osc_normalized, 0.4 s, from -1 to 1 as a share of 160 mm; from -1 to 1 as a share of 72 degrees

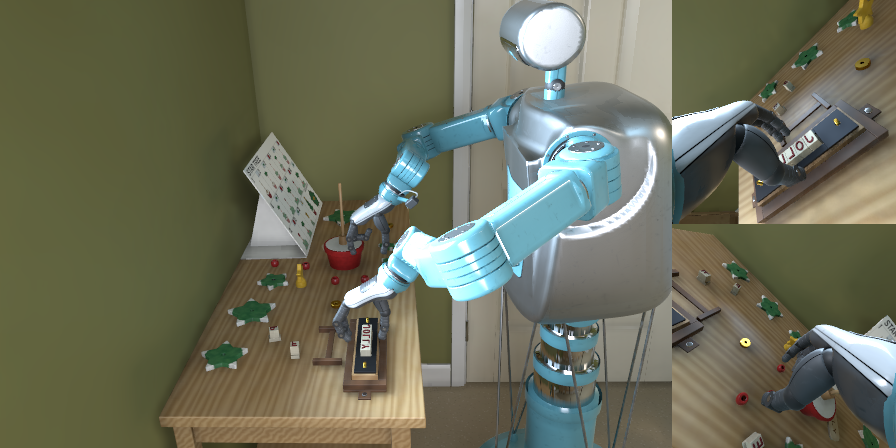R 457 -88 116, 0 0 -100, 100 1 0, 38, tips 15 11 124, 15 83 125, 6 44 74. L 456 183 56, 1 -1 -100, -100 -2 -1, 53, tips 15 -12 125, 24 -81 125, 7 -81 125. Base. Camera 373 1208 729, 11 -92 -38, -99 -9 -7

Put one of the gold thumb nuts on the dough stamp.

[0.000, -0.073, 0.024, 0.000, 0.000, 0.000, 0.21, 0.000, 0.000, 0.000, 0.000, 0.000, 0.000, 0.000, 0.000, 0.000, 0.066, -0.152, 0.215, 0.008, 0.017, -0.032, -0.13, 0.000, 0.000, 0.000, 0.000, 0.000, 0.000, 0.000, 0.000, 0.000, 0.000, 0.000, 0.000]
